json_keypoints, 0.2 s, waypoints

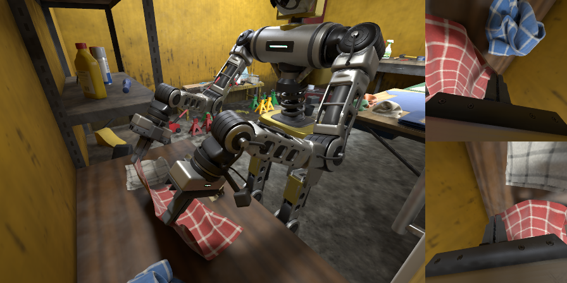R 619 -30 955, 61 12 -78, -78 -3 -62, 2. L 613 228 955, 57 -17 -80, 81 25 53, 2. Base. Camera 685 517 1269, -46 -76 -46, -85 52 -2
{"right": {"points": [546.0, -44.4, 1048.5, 628.0, -29.3, 961.5, 610.8, -30.0, 948.0]}, "left": {"points": [544.0, 248.4, 1051.7, 621.9, 231.3, 961.4, 603.7, 225.6, 949.5]}, "base": [0.0, 0.0, 0.000]}

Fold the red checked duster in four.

{"right": {"points": [542.5, -44.8, 1058.0, 625.0, -30.4, 971.4, 609.5, -30.8, 958.9]}, "left": {"points": [538.7, 248.9, 1060.4, 617.6, 231.0, 971.2, 601.7, 225.9, 960.3]}, "base": [0.1, 0.0, 0.000]}
